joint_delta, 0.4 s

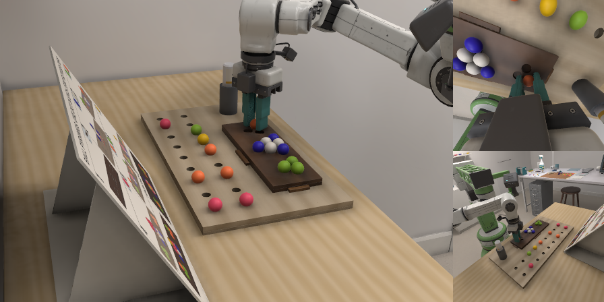R joints 55 101 -74 123 108 -97 27, 772 -5 44, 0 0 -100, 69 -73 0, 23. Torso joints 195. Camera 954 1120 532, -10 -89 -44, -99 10 1

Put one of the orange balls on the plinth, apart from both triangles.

R500500499501500500500513
